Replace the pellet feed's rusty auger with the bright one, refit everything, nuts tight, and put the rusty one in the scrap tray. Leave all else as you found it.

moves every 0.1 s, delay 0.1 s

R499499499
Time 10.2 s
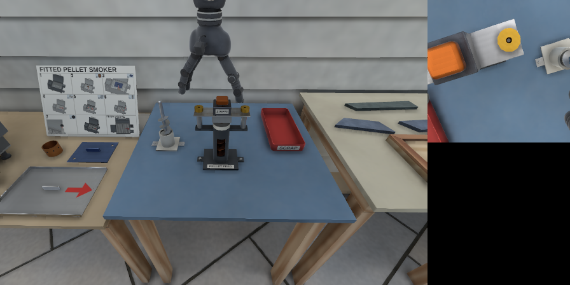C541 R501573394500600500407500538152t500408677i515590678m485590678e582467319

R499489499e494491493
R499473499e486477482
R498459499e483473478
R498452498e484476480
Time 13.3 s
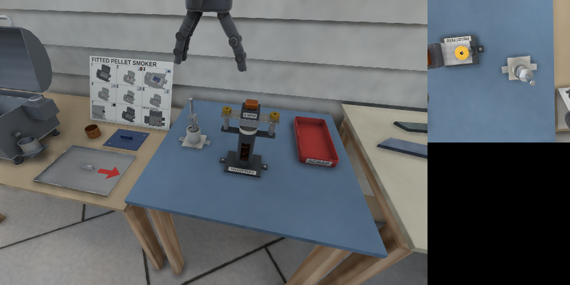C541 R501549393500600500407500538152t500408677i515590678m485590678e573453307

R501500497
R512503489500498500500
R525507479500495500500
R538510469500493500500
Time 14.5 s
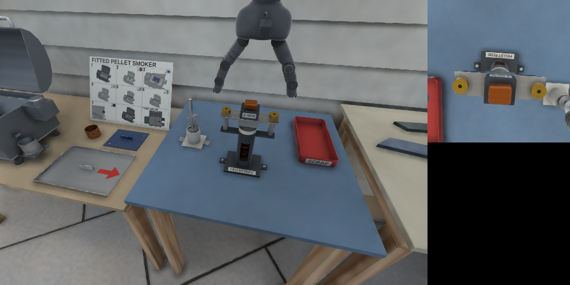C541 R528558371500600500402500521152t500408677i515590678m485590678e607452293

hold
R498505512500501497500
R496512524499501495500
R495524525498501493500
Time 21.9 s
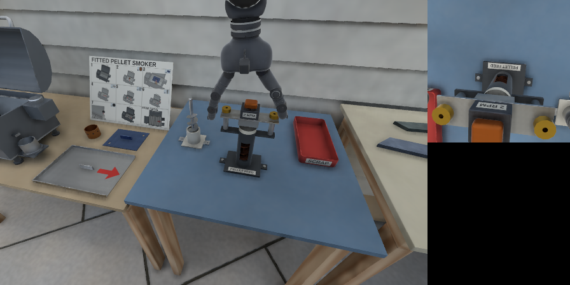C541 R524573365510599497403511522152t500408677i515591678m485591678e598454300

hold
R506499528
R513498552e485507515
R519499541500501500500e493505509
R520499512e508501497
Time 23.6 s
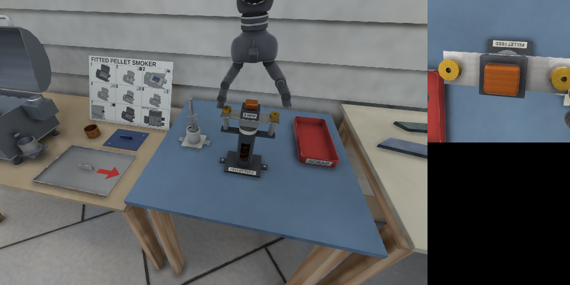C541 R532573379510599497403511523152t500408677i515590678m485590678e596456302

R490499458e512495487
R489499461i500489505e508494489
R484500481i500496502m500493503
R483500507i500499501m500491504
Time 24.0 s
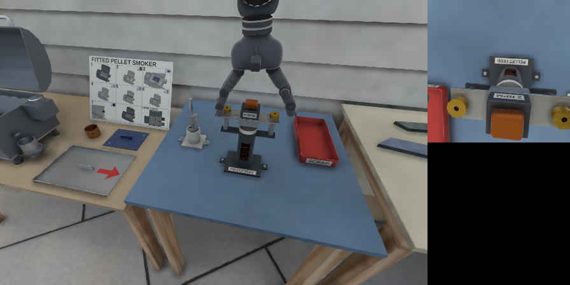C541 R529572365510599498403510524152t500408677i515591678m485598675e602454297

R491500535i500501500m500497501
R506500549e481508517
R518499535
R521498509
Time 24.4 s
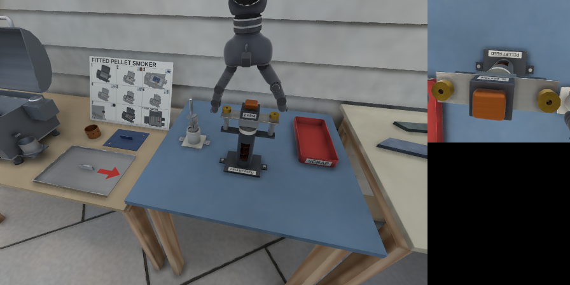C541 R527573377510599497403511523152t500408677i515591678m485590679e594456303

R511497483m500501500
R497498467
R490499458i500494502e512494487
R489499460i500489504
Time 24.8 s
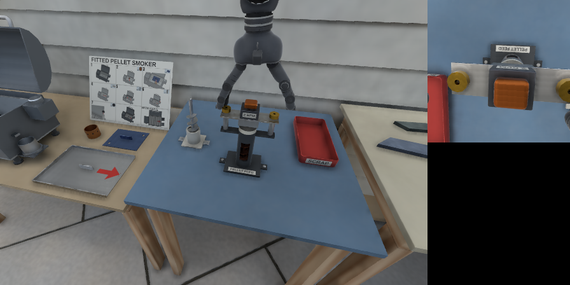C541 R531572374510599498403510524152t500408677i515599674m485591678e599455300

R484500480i500496501m500494502
R482500507m500490503
R491500536i500501500m500497501
R506500548i500501500e481507516
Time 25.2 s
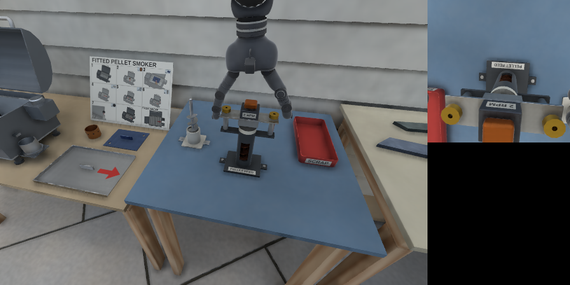C541 R526572367510599498403510523152t500408677i515589678m485590678e598454300

R518500534
R520498509m500501500
R511497483
R498498467
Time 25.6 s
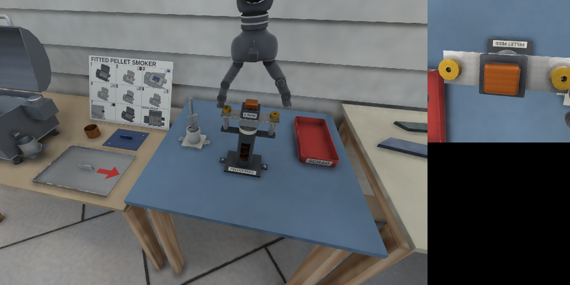C541 R532573379510599497403511523152t500408677i515590678m485590678e596456302

R490499458e512494488
R489499460i500490505e509494489
R484500477i500496502m500494502e497498499
R480500498m500491504
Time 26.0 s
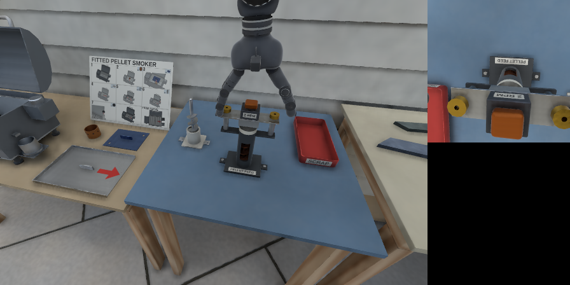C541 R529572365510599498403510524152t500408677i515591678m485598675e602453297

R484500506m500497501
R492500503i500501499
hold
Rm500501500
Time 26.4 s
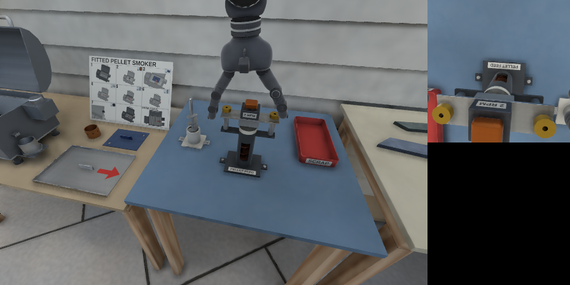C541 R524573366510599498403511523152t500408677i515590679m485590678e598454299

hold
hold
R499496499500485500500
R500493499500469500500
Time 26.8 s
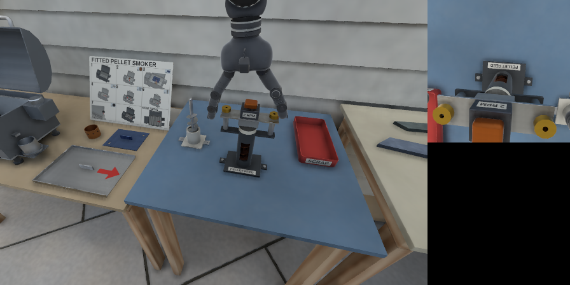C541 R524572366510599498403510523152t500408677i515591678m485591678e597454299

R501490498500458500500e496484482
R501489497500453500500e497483478
R501488498500450500500e501485478
R502488499500449500500e505488479
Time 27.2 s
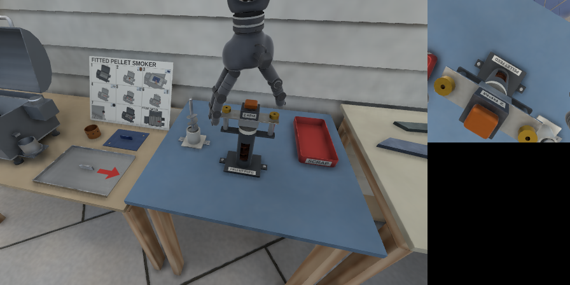C541 R525569365510599503406510468152t500408677i515591678m485591678e596448292

R502489499500450500500e507489479
R502488498500449500500e508490479
R503489498500450500500e510492480
R503490498500451500500e511493482
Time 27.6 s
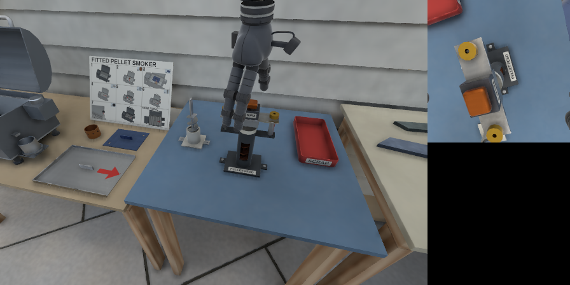C541 R526565365506599508446510417152t500408677i515591678m485591678e598442283

R503497499500452500500e510496487
R503503499500453500500
R502508499500452500500e509501496
R501509500500450500500e505501498
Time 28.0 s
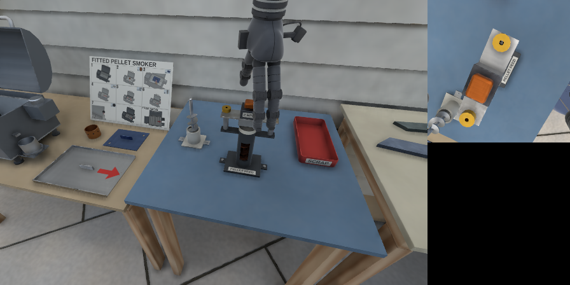C541 R528563365498599510522510403152t500408677i515591678m485591678e601440277

R500510500500450500500e501500499
R499510499500450500500e501502503
R499508499500455500500e509509510
R499507500500463501500e509510512
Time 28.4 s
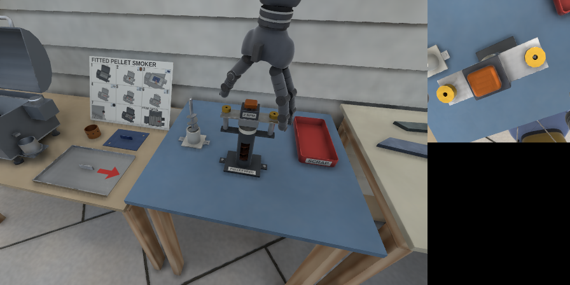C541 R528568365492599506582510443152t500408677i515591678m485591678e602440276

R500509500499477501500e504507510
R499509499500489500500e500504508
R498506499e500504506
R498502499500499500500
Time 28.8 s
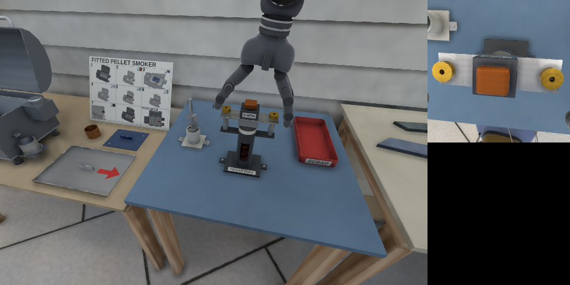C541 R528572365490599502597510478152t500408677i515591678m485591678e604442279

hold
hold
hold
hold
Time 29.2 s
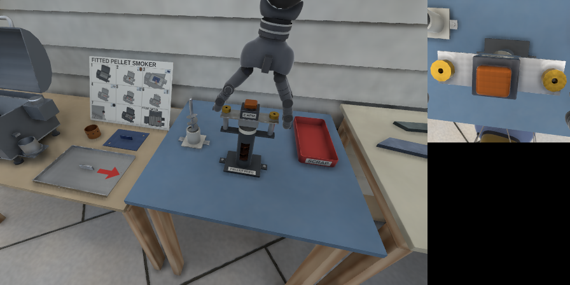C541 R528573365490599502597511479152t500408677i515591678m485591678e604443280

R487499500
R478500504
R484500517
R498498531
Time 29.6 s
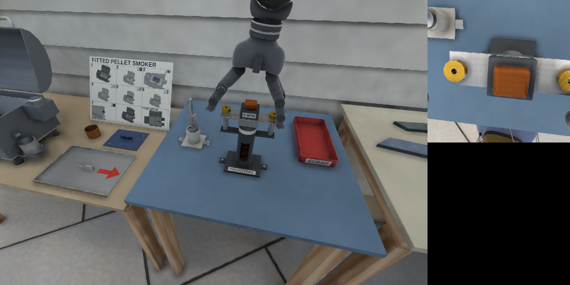C541 R523573366490599502597510478152t500408677i515595676m485591678e601443283

R506498542501500500500i500490505e487507518
R508499540i500485507
R514498520m500491504
R519499491i500498501m500486506
